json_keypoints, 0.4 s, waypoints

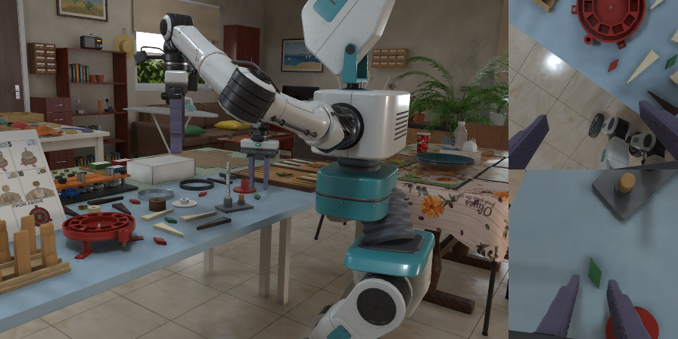R 437 -150 46, 0 -1 -100, 98 20 0, 39. L 360 420 271, 0 0 -100, 56 -83 0, 128. Base. Camera -293 1272 427, 46 -87 -20, -88 -47 3
{"right": {"points": [437.2, -149.1, 165.8, 407.9, -155.7, 45.8, 466.1, -143.7, 45.7]}, "left": {"points": [359.2, 419.8, 391.0, 401.3, 358.9, 271.0, 317.9, 481.2, 270.9]}, "base": [0.0, 0.0, 0.000]}

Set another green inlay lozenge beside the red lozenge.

{"right": {"points": [437.0, -149.6, 162.4, 407.8, -156.0, 42.4, 466.0, -143.9, 42.4]}, "left": {"points": [359.1, 420.1, 390.6, 401.2, 359.1, 270.7, 317.8, 481.4, 270.6]}}
